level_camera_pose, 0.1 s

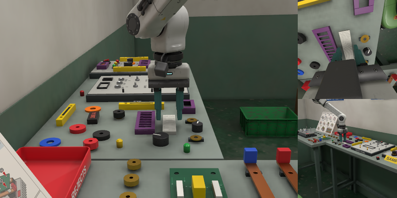R 42 277 749, 0 100 0, 100 0 -4, 40. Base. Camera 310, -1 30 95, 100 3 0
R511569437500600500600500496040 B500500500

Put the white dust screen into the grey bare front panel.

R511572437
